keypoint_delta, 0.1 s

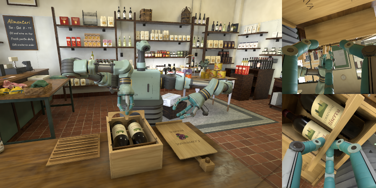R -77 306 742, 4 95 -30, -24 30 92, 6, tips 0 -17 146, 6 6 144, -6 6 144. L 201 309 738, -81 57 -14, 32 24 -91, 50, tips 0 33 146, 29 -16 147, -28 -16 147. Base. Camera 1282, 0 27 96, 100 0 0

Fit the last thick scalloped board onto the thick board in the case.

R494505501507502507510498496t500515492i486490490m513491491 L500500500501501496498499504t500500500i500500500m500500500 B500500500
